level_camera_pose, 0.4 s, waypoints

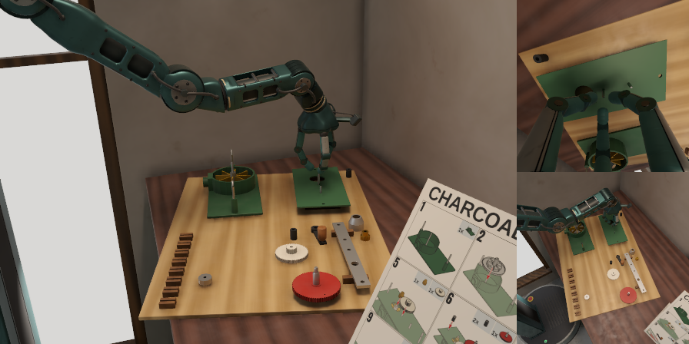R 124 479 1246, 0 100 0, -72 0 -70, 21, tips 0 -19 152, 16 10 153, -16 9 153. Base. Camera 562, -2 37 93, 100 5 0
R531620561500600500428500430021t500500500i500500500m500500500 B500500500

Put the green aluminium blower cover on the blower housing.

R531629561500600500428500430022i501500500
